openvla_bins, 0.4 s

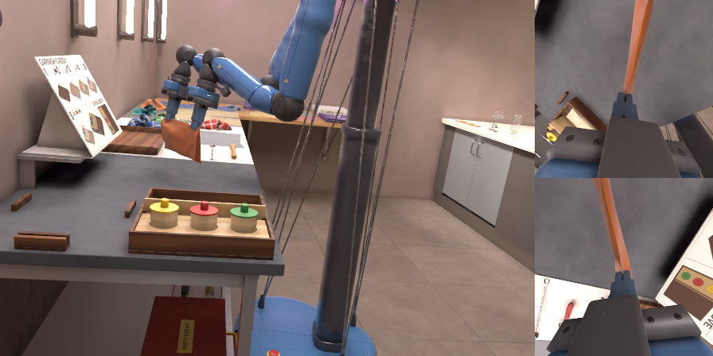R -346 -215 1641, -28 96 9, -69 -14 -71, 2. L -236 -170 1520, -28 96 9, 70 14 70, 2. Base. Camera 1286, 10 -96 -26

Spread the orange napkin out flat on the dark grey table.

128 128 128 128 128 128 8 128 128 128 128 128 128 8 128 128 128
